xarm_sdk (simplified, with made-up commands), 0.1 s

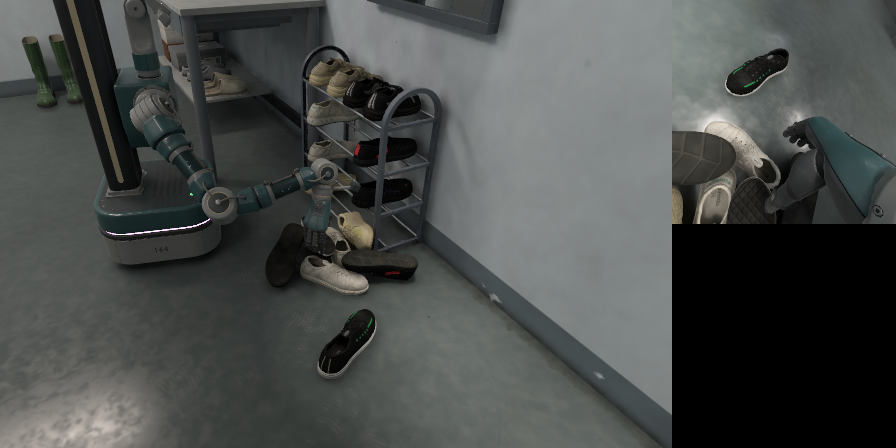R 532 -397 197, 16 27 -95, -47 -82 -32, 91, tips 9 -7 124, 21 100 126, 4 97 125, -13 98 122, -28 97 106. Base. Camera 270 -1539 1057, 21 80 -57, 97 -24 2
arm.set_servo_cartesian([532.2, -397.2, 197.0, -161.6, 0.1, -29.7])
arm.set_gripper_position(806)
arm.move_thumb(8.6, -7.4, 123.8)
arm.move_index(21.4, 100.1, 125.7)
arm.move_middle(4.1, 97.0, 125.2)
arm.move_ring(-13.0, 97.9, 121.8)
arm.move_little(-27.7, 96.8, 106.2)
base.move(0.0, 0.0, 0.0)

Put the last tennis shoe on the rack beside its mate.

arm.set_servo_cartesian([533.8, -407.3, 156.9, -162.1, 0.3, -38.2])
arm.set_gripper_position(803)
arm.move_thumb(8.6, -7.4, 123.9)
arm.move_middle(4.1, 97.0, 125.3)
arm.move_ring(-12.8, 97.9, 122.1)
arm.move_little(-27.9, 98.4, 106.0)
base.move(0.0, 0.1, 0.0)
